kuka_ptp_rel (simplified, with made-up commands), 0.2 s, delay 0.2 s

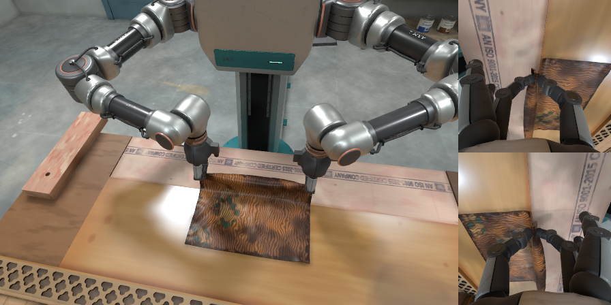R joints 84 30 -91 101 -96 87 69, 481 -97 772, 0 0 -100, -100 -3 0, 2, tips 0 -12 144, 23 78 145, 0 8 144, -23 78 145. L joints 94 46 -104 108 -91 79 63, 473 208 772, 0 0 -100, 100 2 0, 2, tips 0 13 145, 23 -87 141, 0 -7 147, -23 -78 145. Torso joints 540. Base. Camera 957 118 1456, -63 -17 -76, -20 98 -6

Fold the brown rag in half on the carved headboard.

R: PTP_REL {A1 -0.45, A2 -2.54, A3 0.10, A4 -8.49, A5 -0.20, A6 -0.57, A7 -5.94}
R: GRIP(0.0)
L: PTP_REL {A1 -1.35, A2 -2.78, A3 0.55, A4 -8.23, A5 0.50, A6 -0.17, A7 -5.40}
L: GRIP(0.0)
